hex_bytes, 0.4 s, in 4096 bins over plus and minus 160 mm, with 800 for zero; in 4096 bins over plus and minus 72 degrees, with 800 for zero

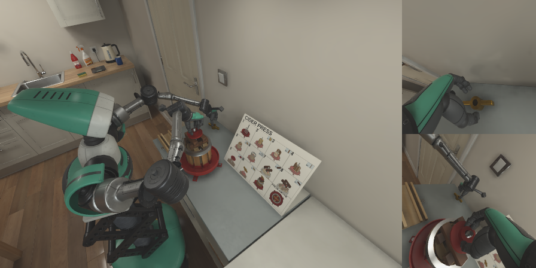R -101 574 721, 1 100 0, 48 0 88, 32, tips 16 24 124, 24 71 125, 6 71 125, -10 42 56, -22 42 51. L 2 770 1044, 0 100 0, -33 0 -94, 54, tips 15 -12 124, 24 -81 125, 6 -81 125, -10 -40 66, -22 -39 60. Base. Camera 831, -7 64 76, 99 11 0

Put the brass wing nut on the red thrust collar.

7FA807864800800800D158008008008008008008008008008008008008008008008008008008008008006FB800800800800800800800800800800800800800800800800800800
